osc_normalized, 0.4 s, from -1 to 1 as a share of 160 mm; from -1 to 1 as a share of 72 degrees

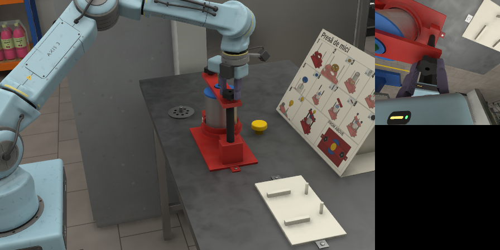R 649 138 209, 0 0 -100, 54 -84 0, 36. Base. Camera 309 -951 736, 17 87 -47, 97 -22 -5

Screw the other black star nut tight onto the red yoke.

[0.000, 0.000, 0.000, 0.000, 0.000, 0.000, -0.40, 0.000, 0.000, 0.000]
